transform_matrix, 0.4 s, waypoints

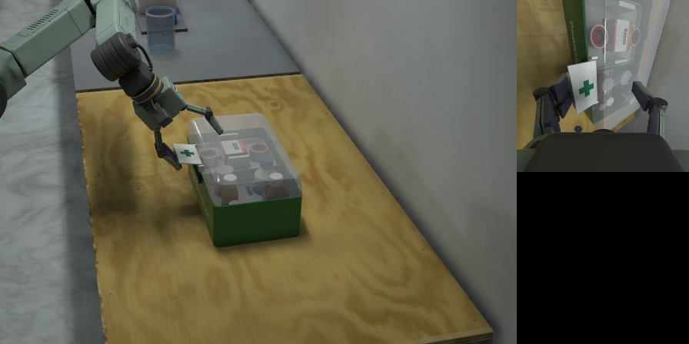R 590 -287 149, 56 -16 -81, 78 -22 58, 95. Base. Camera 15 -1486 883, 44 74 -51, 86 -50 2
matrix: 0.268 0.782 0.562 0.590 0.963 -0.217 -0.158 -0.287 -0.001 0.584 -0.812 0.149; gripper: 0.095
base: 0.000 0.000 0.000

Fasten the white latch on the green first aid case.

matrix: 0.267 0.782 0.562 0.588 0.964 -0.216 -0.157 -0.287 -0.001 0.584 -0.812 0.144
